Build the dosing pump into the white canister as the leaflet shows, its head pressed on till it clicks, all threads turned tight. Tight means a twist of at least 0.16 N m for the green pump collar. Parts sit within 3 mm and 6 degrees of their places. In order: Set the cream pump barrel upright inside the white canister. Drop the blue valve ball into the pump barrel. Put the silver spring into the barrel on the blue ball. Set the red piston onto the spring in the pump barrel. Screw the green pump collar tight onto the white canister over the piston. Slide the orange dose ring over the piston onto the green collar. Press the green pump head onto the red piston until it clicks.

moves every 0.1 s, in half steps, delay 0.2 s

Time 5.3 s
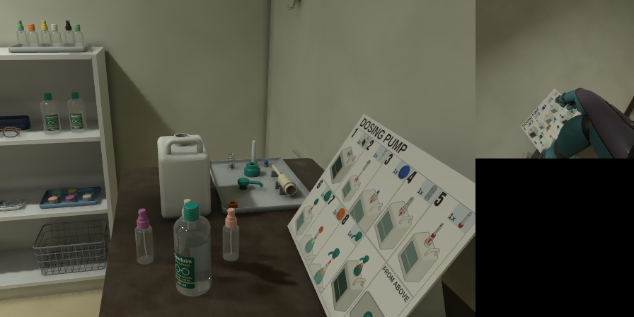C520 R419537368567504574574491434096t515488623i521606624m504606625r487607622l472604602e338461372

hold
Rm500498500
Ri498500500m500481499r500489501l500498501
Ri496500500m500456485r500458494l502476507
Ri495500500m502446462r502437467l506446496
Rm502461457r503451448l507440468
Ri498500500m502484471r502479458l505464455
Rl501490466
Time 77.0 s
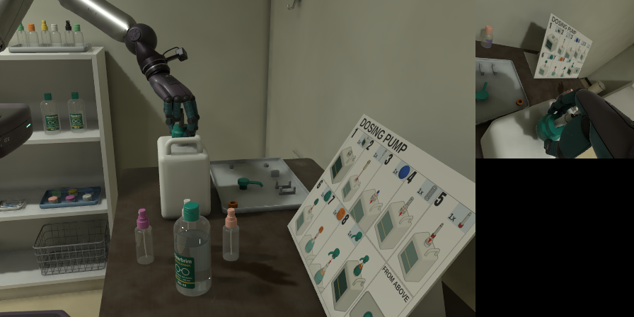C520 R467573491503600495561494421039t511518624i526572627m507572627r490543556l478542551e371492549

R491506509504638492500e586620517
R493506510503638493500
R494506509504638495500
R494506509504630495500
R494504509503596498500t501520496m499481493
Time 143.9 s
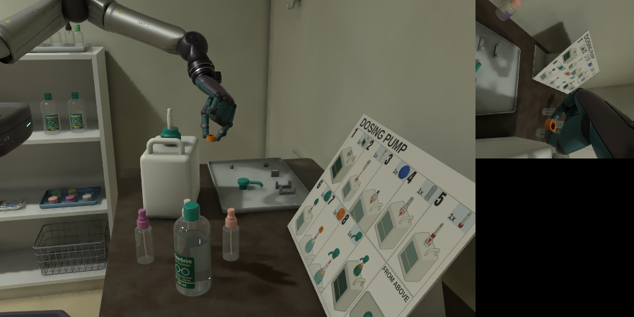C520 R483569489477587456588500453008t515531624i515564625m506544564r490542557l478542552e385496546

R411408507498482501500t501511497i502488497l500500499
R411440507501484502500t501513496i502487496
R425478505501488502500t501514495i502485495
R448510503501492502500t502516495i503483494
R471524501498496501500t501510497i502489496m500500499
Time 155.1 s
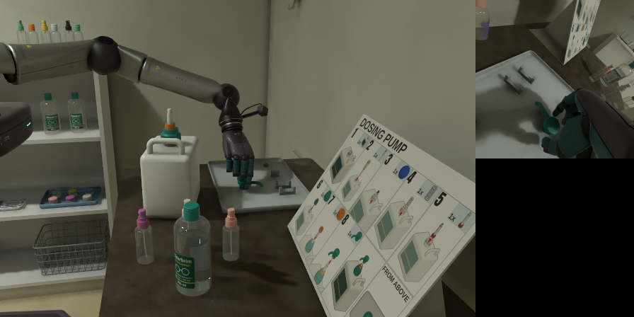C520 R505615515500600500533500405023t515520624i515572626m507544574r490540566l479539560e409536542

Rt500504500i500494500
Rt500504500i501494500
Rt500505499i501494498
R499498498t501514496i502485495m500500498r500501498l500500498
Rt502523493i503478492m500500497r500500497
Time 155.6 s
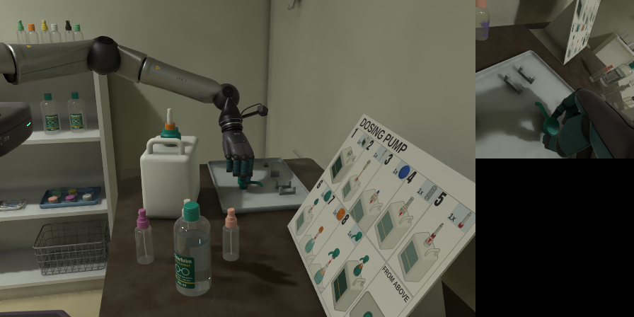C520 R505615515500600500533500405017t515523625i515566626m507544574r490540566l479539560e409536542

R499494498t502525493i504477492m500500497r500500497l501500497
R498480497500494500500t502525493i504476492m500500497r500500497
R498466497500486500500m500500497r500500497l501501497e487482512
R495456496500474500500m500500497r500500497
R491452494500462500500m500500497r500500497l500500498
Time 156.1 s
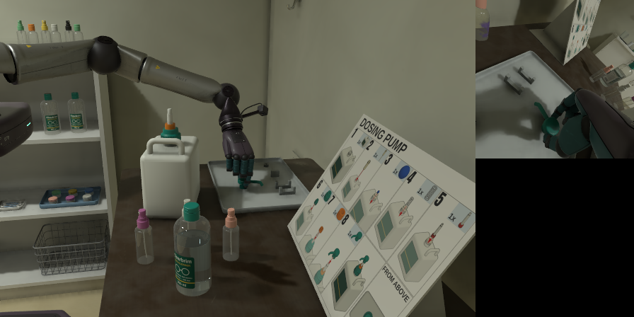C520 R505613514500600500534500406015t515525624i515565625m507544570r490540562l479539556e408535542

R488452494499454498500m500500497r500501497l500500498
R484454492499450498500
R483456490499448498500m500500497r500501498l500501498
R482456488500448500500
R479458488500448500500
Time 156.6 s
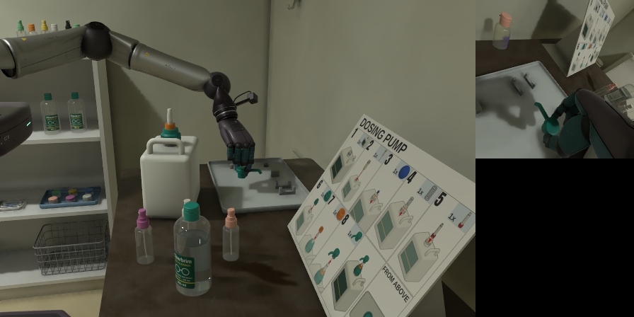C520 R504604514500600500559500419015t515525624i515565626m507544565r490541558l479540553e401522546

R479458488500448500500m500501499r499501499l500501499
R477458489500448500500
R479458488499448498500
R478460486500448500500
R478460486500448500500
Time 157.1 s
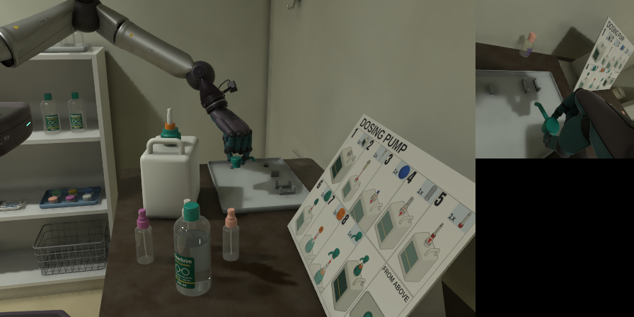C520 R500596512500600500584500445015t515525624i515565626m507545563r490542556l478541551e398502541

R478460486502448499500
R476458487502448499500
R476458487502448499500
R476458487500448500500
R476458487500448500500
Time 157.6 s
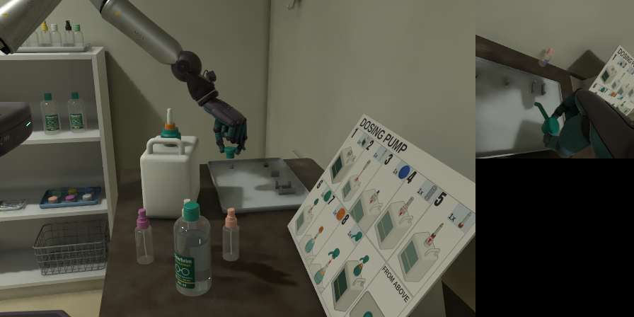C520 R496589509500600500598500478015t515525624i515565626m507545563r490542556l478541551e400481520

R476458487500448500500
R476456487502448499500
R475458486502448499500
R477458485502448499500
R477458485502448499500
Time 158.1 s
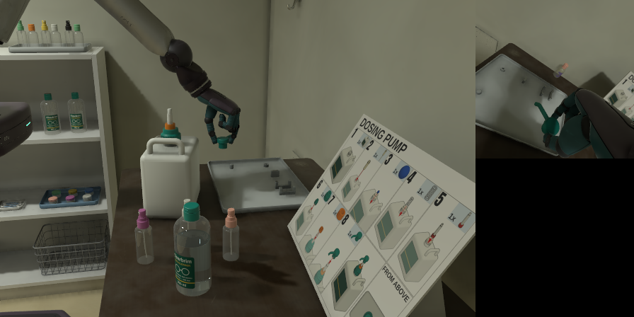C520 R491582507500600499599500514015t515525624i515565626m507545563r490542556l478541551e400469493

R477458485502448499500e488488391
R475458486502448499500
R474460484502448499500
R474462484503448500500
R474462484501448502500
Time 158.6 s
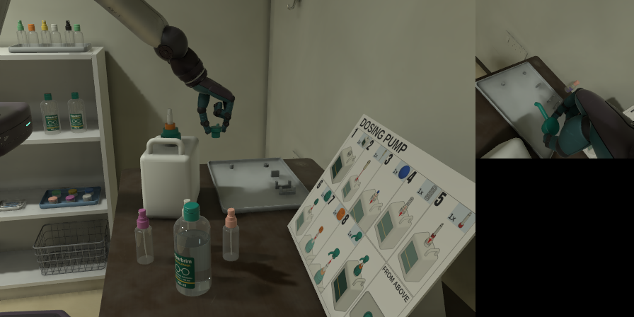C520 R486574504500600499588500548015t515525624i515565626m507545563r490542556l478541551e397466471

R474464484501448502500
R472464485500448500500
R474464484500448500500
R472464485500448500500
R471464484501448502500
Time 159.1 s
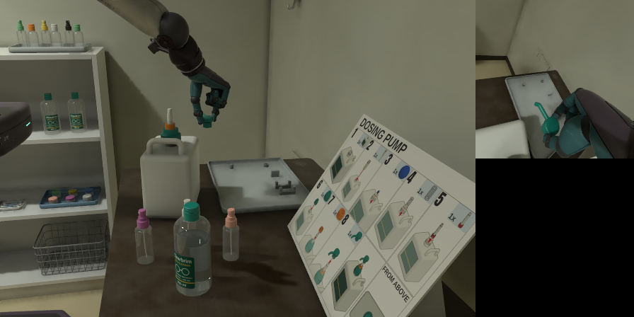C520 R481567501500600499565500576015t515525624i515565626m507545563r490542556l478541551e395466459

R471464484501448502500
R471466484501448502500
R471466484500448500500
R471466484500448500500
R470466482500448500500
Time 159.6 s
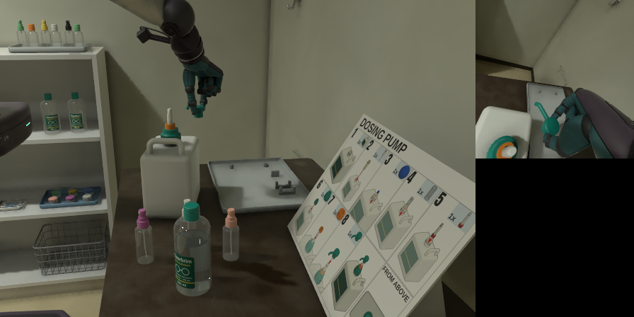C520 R476560498500600499533501594015t515525624i515565626m507545563r490542556l478541551e394467454

R470468482501448502500
R470468482501448502500
R468470483501448502500
R467470482500448500500
R467474482500448500500
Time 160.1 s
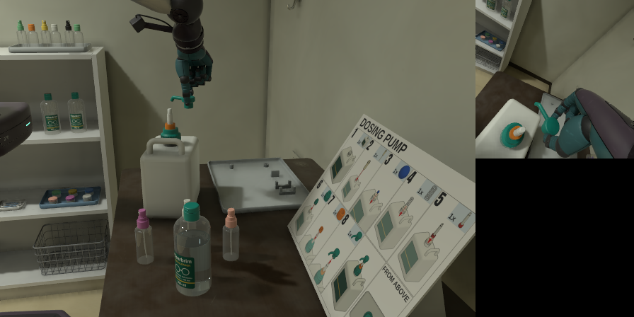C520 R470553495500600500497500600015t515525624i515565626m507545563r490542556l478541551e395469450

R464478481500448500500
R464484481500450500500
R468500483498460501500
R473514487498472501500
R483518490498484501500t503524492i504477491r500501499
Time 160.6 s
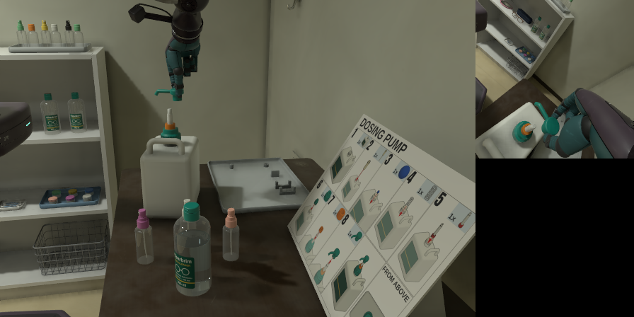C520 R464549492501600500463500593015t515525624i515565626m507545563r490542556l478541551e396471449

hold
hold
R497500500
hold
hold
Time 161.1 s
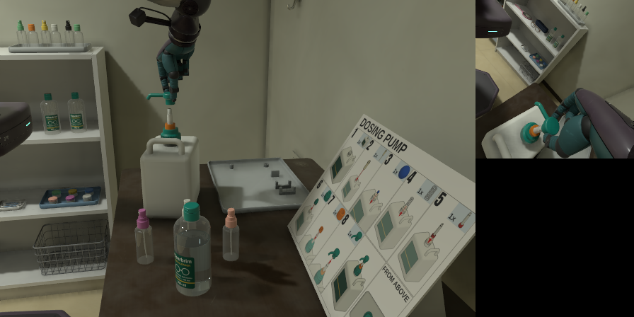C520 R461551490500600499454501589015t516525624i515565625m507545563r490543556l478542551e397471448

hold
hold
R498498501
hold
hold
R496508501
R494514502
R493514500
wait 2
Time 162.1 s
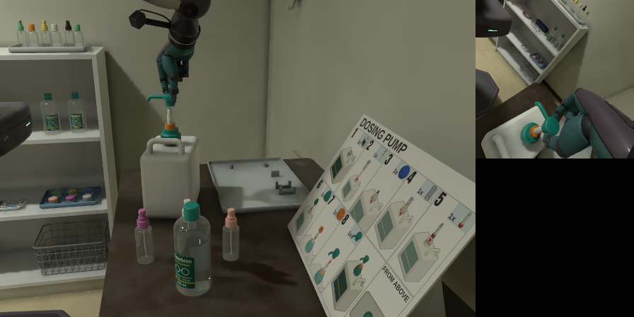C520 R461553491500600499454501589015t516525624i515565625m507545563r490543556l478541551e397472448

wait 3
R499500498
R499504498
R499508498
R497510500
R497510500
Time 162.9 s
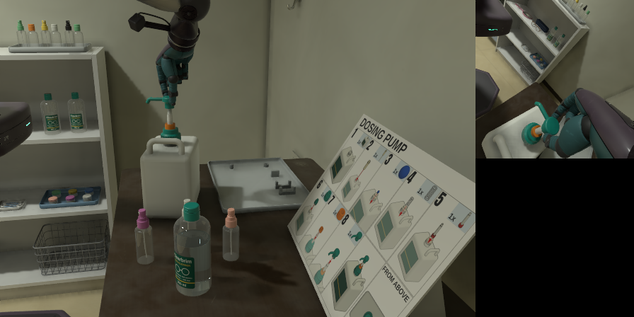C520 R461554490500600499454501589015t516525624i515565625m507545563r490543556l478541551e397472448

R497512500
R497512500
R497512500
R498512501
R498510501
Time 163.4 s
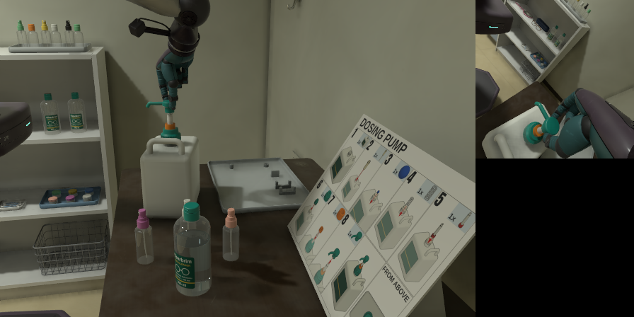C520 R461557490500600499454501589015t516525624i515565625m507545563r490543556l478541551e398472448

R497498500
R499498498
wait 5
R497500500500498500500
hold
hold
R497504500500498500500
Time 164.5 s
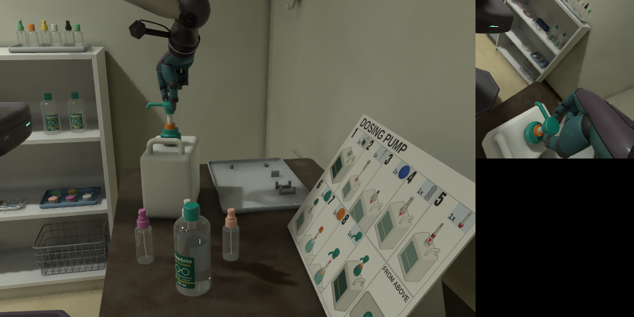C520 R461557490500600499454501589015t516525624i515565625m507545563r490543556l478541551e398473448

R497506500
R497508500
R499510498
R499512498
R499514498
R499514498
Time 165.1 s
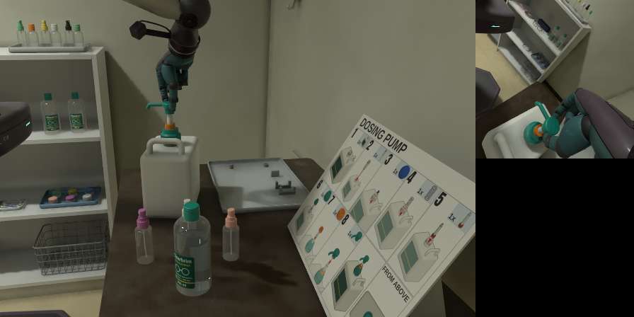C520 R461557491500600499453501588015t516525624i515565625m507545563r490543556l478541551e399473448

R497514500
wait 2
R499500498
hold
R499500498
hold
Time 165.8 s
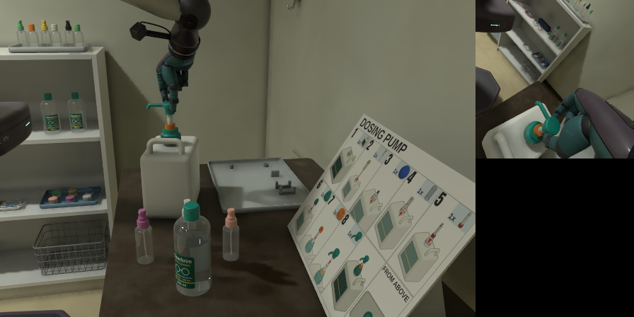C520 R461558491500600499453501588015t516525624i515565625m507545563r490543556l478541551e399473448

R497502500
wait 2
Rt501515497i503486496
R496500498t500503500i500497500
Rt500498500i500502500
R497496500t500497500i499504500
R499480498500502500500t500493500i500509500m500500502r500499501l500499501
R497464500500504503500t500487500i500516500m500499505r500499502l501498503
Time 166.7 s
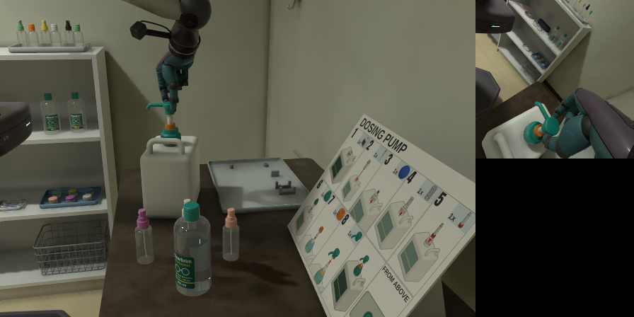C520 R461557491500600499453501588018t515522624i515567626m507545563r490543556l478541551e398473448

R496456498495514511500t500492500i501511500m500498507r500500505l501498505
R493458500493526517500i500505500m499499507r500499504
R490464500491534526500t500501500m499500506r500499506
R487468499491538529500r500499505l500500502
R483472497491540531500r500499504
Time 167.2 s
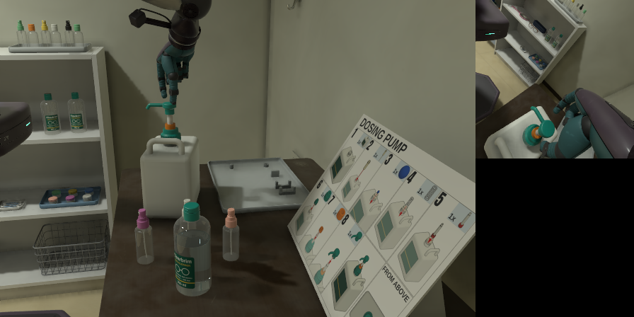C520 R460551490494600497461500592035t515512624i515581626m506543571r490541561l479539556e397471450

R482474496492540530500r500500502l500500502
R480474497493540532500r500500501
R479476495496540532500l500500502
R479476495499538533500
R478478494501538532500
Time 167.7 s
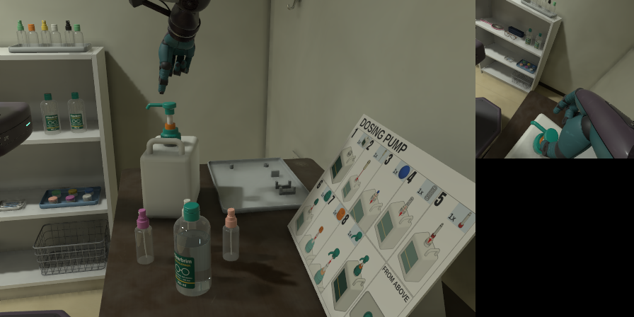C520 R456545490472596496487500599034t515513624i515581626m506544574r490540566l478539558e395469451

R478478494501540532500
R475480493503540532500l501500500
R475480493505540531500
R474480491508540531500
R474480491508540531500
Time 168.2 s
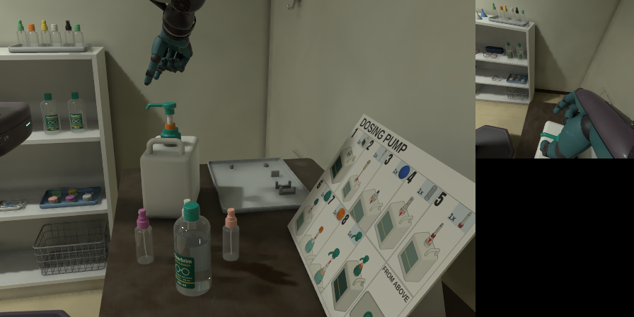C520 R451541489452587508515500599034t515513624i515581626m506544574r490540566l479539559e392468450

R473482493509538530500
R471482491510536527500
R473484493510530525500
R478488494509520516500
hold
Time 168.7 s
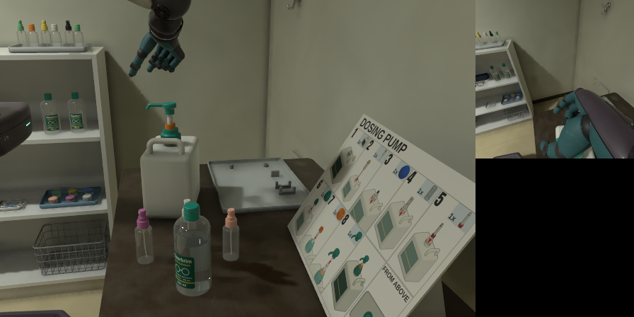C520 R446537489440575527541500591034t515513624i515581626m506544574r490540566l479539559e387465448

R494498499502504503500
hold
hold
hold
R497498500
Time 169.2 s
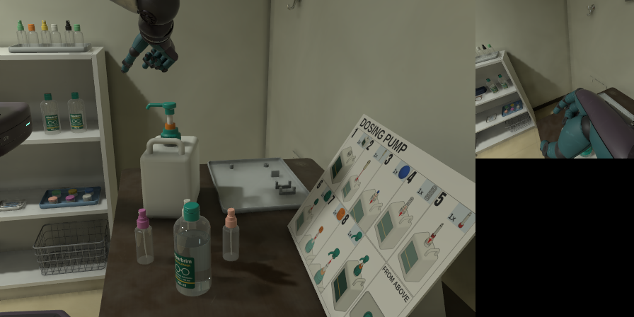C520 R444536488438571534547499588034t515513624i515581626m506544574r490540566l479539559e386465448

hold
hold
hold
hold
hold
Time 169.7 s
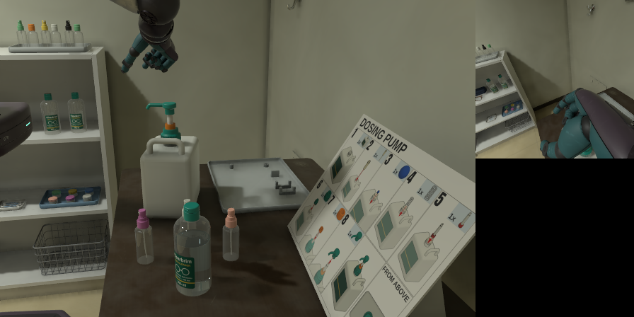C520 R444536488437571533547499588034t515513624i515581626m506544574r490540566l479539559e386465448

hold
hold
hold
hold
hold
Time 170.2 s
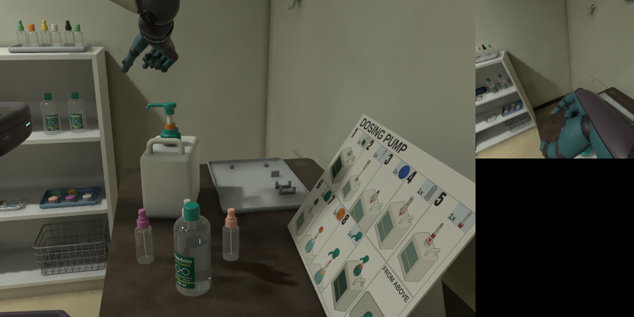C520 R444536488438571533547499588034t515513624i515581626m506544574r490540566l479539559e386465448

done
